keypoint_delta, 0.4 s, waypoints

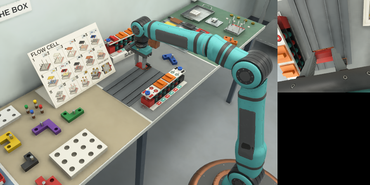R 37 899 1196, 0 100 1, -76 0 65, 39. Camera 1030, 2 68 73, 100 -3 0

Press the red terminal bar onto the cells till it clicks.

R539499396494499505508500492
